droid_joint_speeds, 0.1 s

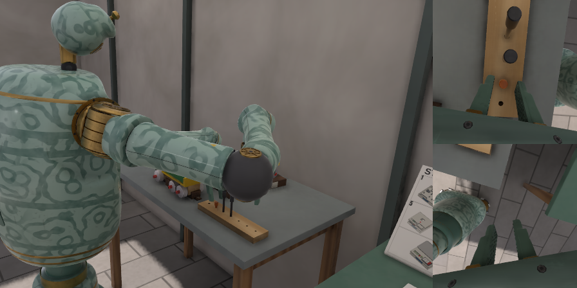R joints 80 70 -72 120 125 -116 -123, 400 -331 221, 0 0 -100, 50 -86 0, 26. L joints 61 2 -57 59 89 -99 -21, 534 -27 65, -3 -31 -95, -99 10 0, 33. Torso joints 355. Base. Camera -242 -958 658, 60 73 -31, 78 -62 4

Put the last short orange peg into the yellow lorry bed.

[0.00, 0.00, 0.00, 0.00, 0.00, 0.00, 0.00, 0.77, -0.05, -0.04, -0.01, -0.13, -0.09, 0.14, -0.15, 0.70, 0.000, 0.000, 0.000, 0.00]
